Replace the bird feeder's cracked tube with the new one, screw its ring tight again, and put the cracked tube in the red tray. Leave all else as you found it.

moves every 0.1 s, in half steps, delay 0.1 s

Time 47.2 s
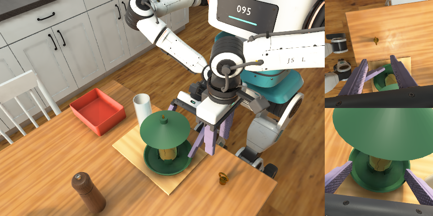C544 R496663369450569448428500570128e475575436 L523623344500600500432500427055e595547331

L438456534
L425476540
L416488546
L415492548e419496549
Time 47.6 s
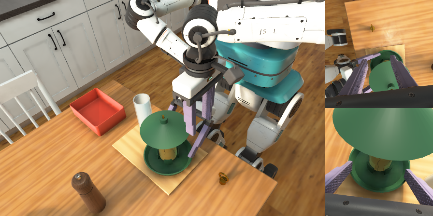C544 R496663369450569448428500570128e475575436 L509615352501600500432501427055e580545338

L419496546
L426502541
L445518529
L467532516
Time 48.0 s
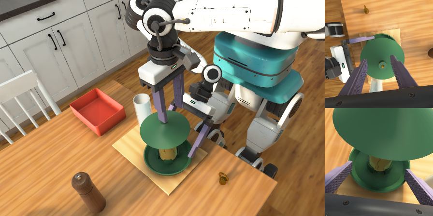C544 R496663369450569448428500570128e475575436 L493614362501600500432501427055e565547348

L485542505
L496546499
L499538499
L500524497
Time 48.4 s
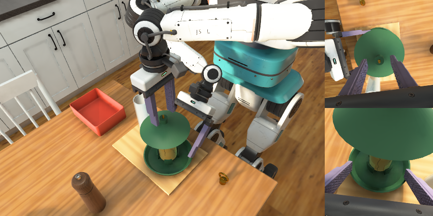C544 R496663369450569448428500570128e475575436 L490623363501600500432500427055e563551348

L499510499
L499504499
hold
L499502499500500500460
L499500499500500500460
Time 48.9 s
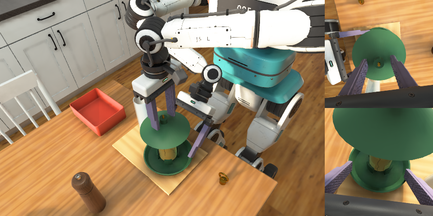C544 R496663369450569448428500570128e475575436 L490625363500600500432500427055e563552348

L499500499500500500460
hold
hold
L499502499500500500460
hold
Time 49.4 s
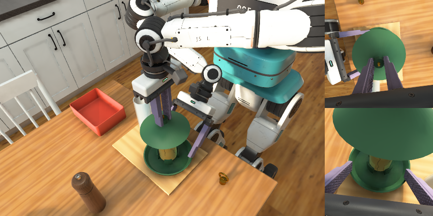C544 R496663369450569448428500570128e475575436 L490625363500600500432500427023e563552348

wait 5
L501494499
L501484499
L499464499e503480508
L499446499e504472514
L499428499e505470515
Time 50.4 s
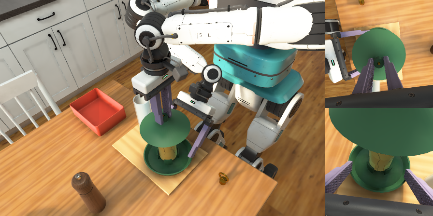C544 R496663369450569448428500570128e475575436 L490619363500600500432500427023e564548349

L503420497e508468515
L521430489
R499514504 L541450480
R500508503 L566474468
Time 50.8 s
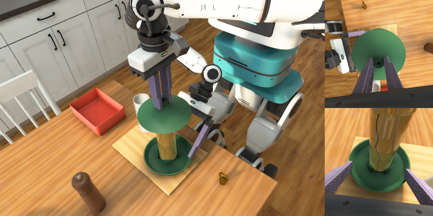C544 R496663369450569448428500570128e475575436 L493604362500600500432499427023e569542349

R500498503504500498460 L585492458
R496484499503500500460 L594500455e592492448
R491468492500500500460 L596500454e595494456
R483466483 L598502456e595502462
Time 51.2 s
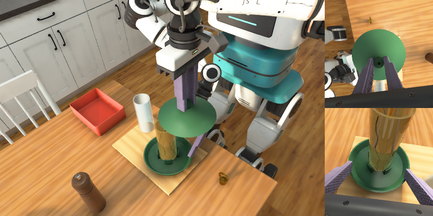C544 R495661368450570449428500569128e474572437 L511602353499600500432499427023e588540338

R476470476500500500460 L598504456e596510464
R473472473500500500481 L595502456e592512472
R477478474 L587502459e585516479
R482484481 L566502470e564514488
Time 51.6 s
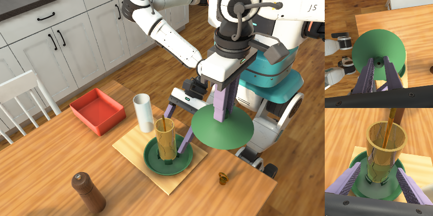C544 R490654363451570449428500569088e473568439 L532603343499600500432499427023e609543331

R489490488 L543502482
R494494495 L519500490
hold
L500498500
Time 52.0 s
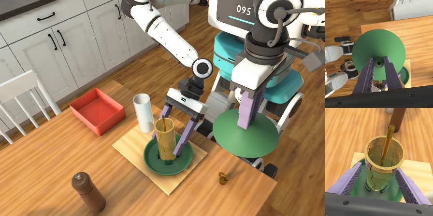C544 R488652361451570449428500569084e473567440 L540604339500600500432500427023e614544330

R500502500500500500460
R500502500500500500460
R501502501500500500460
hold
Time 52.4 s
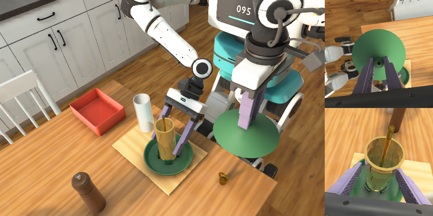C544 R488652361451570449428500569067e473567440 L540604339500600500432500427023e614544330

R500500500500500500460
R500500500500500500490
R500500500500500500490
R500500500500500500490
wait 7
L501496501
hold
